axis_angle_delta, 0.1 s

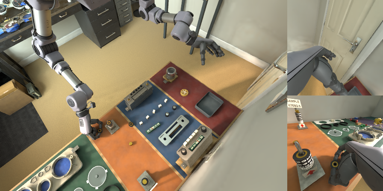R 314 -418 -2, 35 31 -88, 58 -81 -5, 14, tips 16 24 108, 22 63 110, 5 43 74, -11 40 66, -27 38 59. L 496 254 190, 79 -21 -58, -26 -97 -1, 96, tips 15 12 123, 26 -105 124, 5 -106 125, -16 -106 122, -40 -102 103. Base. Camera 681 -345 778, -41 28 -87, 67 73 -8

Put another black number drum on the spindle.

right position: 0.0 0.0 1.9; rotation: -0.11 -0.01 0.99 0.5; gripper: 1.2; thumb: -0.1 0.2 -0.1; index: 0.0 -0.2 -0.2; middle: 0.0 0.0 -0.3; ring: 0.0 0.0 -0.2; little: 0.0 0.0 -0.1
left position: 0.0 0.0 0.0
base: 0.0 0.0 0.0
